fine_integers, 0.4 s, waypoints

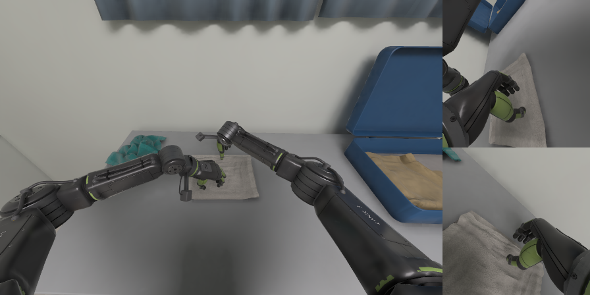R 654 0 813, 0 1 -100, 100 8 0, 42, tips 15 18 125, 21 75 126, 4 75 125, -13 76 122, -28 78 109. L 465 39 825, 18 3 -98, -28 96 -2, 41, tips 15 -19 124, 21 -75 126, 4 -75 125, -13 -76 122, -28 -78 109. Base. Head 0 42. Camera 107 1 1343, 74 0 -67, 0 -100 0
65446,46,81322,-21240,-23007,-141,4151,1490,1845,12454,2102,7482,12551,381,7510,12537,-1272,7555,12160,-2764,7752,10948,46533,3863,82526,-4279,29295,117,4144,1480,-1871,12426,2098,-7513,12552,369,-7517,12532,-1262,-7554,12169,-2790,-7753,10917,0,0,0,-3,7334

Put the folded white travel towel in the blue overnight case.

65685,463,79401,-21307,-22921,-103,4131,1510,1871,12456,2097,7440,12548,384,7516,12533,-1266,7483,12156,-2749,7740,10947,45617,80,80964,-2577,29252,307,4155,1497,-1855,12428,2094,-7499,12550,375,-7455,12525,-1259,-7582,12169,-2784,-7773,10915,-1,2,-1,-3,7331
